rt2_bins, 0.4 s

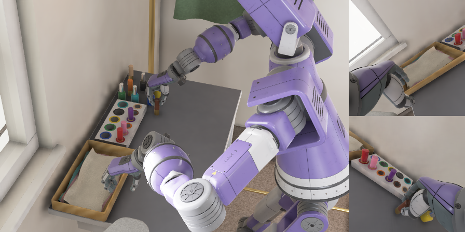R 478 -275 60, 1 0 -100, 100 0 1, 12, tips 14 32 125, 24 59 126, 6 60 125, -10 40 62. L 441 215 118, 1 0 -100, -100 0 -1, 42, tips 15 -18 124, 21 -75 125, 4 -75 125, -12 -76 122. Base. Camera 66 1254 1281, 17 -76 -63, -97 -25 4

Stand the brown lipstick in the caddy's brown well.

0 128 128 130 128 128 128 255 129 129 127 128 128 128 128 128 128 128 129 125 128 128 128 128 128 128 144 128 128 128 128 128 128 128 128 128 128 128 128 128 128 128
